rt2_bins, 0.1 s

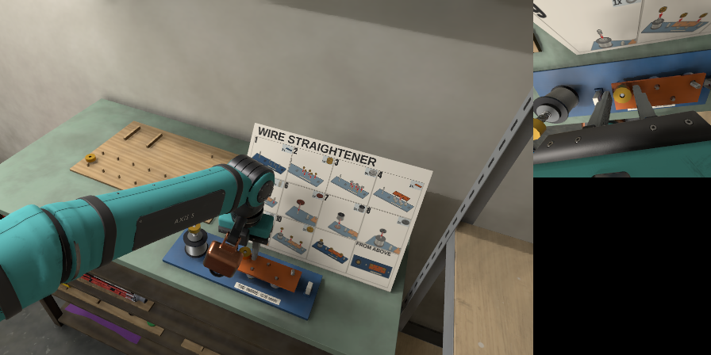R 483 -339 60, 0 0 -100, -27 -96 0, 38. Camera -41 -347 763, 74 -4 -67, 1 -100 7

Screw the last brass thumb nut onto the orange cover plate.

0 133 132 136 128 128 130 167
